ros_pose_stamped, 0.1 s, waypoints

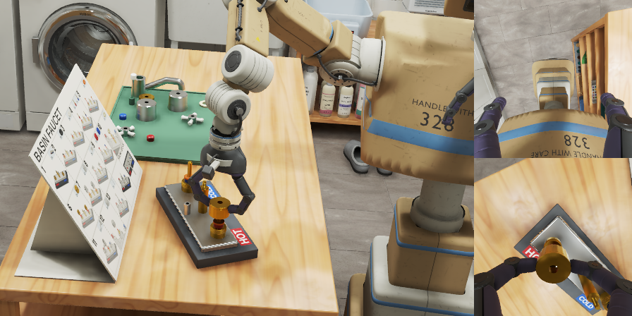R 355 -491 960, 0 0 -100, -28 -96 0, 35, tips 0 -26 130, 0 26 130. L 284 -8 1186, 0 0 -100, 0 -100 0, 126, tips 0 75 146, 0 -74 147. Base. Camera 1666 -344 1810, -87 -8 -48, -13 99 8
right_pose: {position: {x: 0.3548, y: -0.4906, z: 0.9603}, orientation: {x: 0.990, y: -0.142, z: -0.001, w: 0.000}}
right_gripper: {position: 0.0353}
right_thumb: {thumb_x: 0.0000, thumb_y: -0.0258, thumb_z: 0.1297}
right_index: {index_x: 0.0000, index_y: 0.0261, index_z: 0.1298}
left_pose: {position: {x: 0.2837, y: -0.0080, z: 1.1862}, orientation: {x: -1.000, y: 0.000, z: 0.001, w: 0.001}}
left_gripper: {position: 0.1261}
left_thumb: {thumb_x: 0.0000, thumb_y: 0.0746, thumb_z: 0.1460}
left_index: {index_x: 0.0000, index_y: -0.0740, index_z: 0.1465}
base: {forward: 0.0000, left: 0.0000, turn_left: 0.000}

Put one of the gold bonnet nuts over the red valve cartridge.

right_pose: {position: {x: 0.3546, y: -0.4901, z: 0.9578}, orientation: {x: 0.989, y: -0.149, z: 0.003, w: 0.000}}
right_gripper: {position: 0.0204}
right_thumb: {thumb_x: 0.0000, thumb_y: -0.0182, thumb_z: 0.1266}
right_index: {index_x: 0.0000, index_y: 0.0149, index_z: 0.1250}
left_pose: {position: {x: 0.2836, y: -0.0078, z: 1.1860}, orientation: {x: -1.000, y: 0.000, z: 0.001, w: 0.001}}
base: {forward: 0.0007, left: 0.0001, turn_left: 0.000}
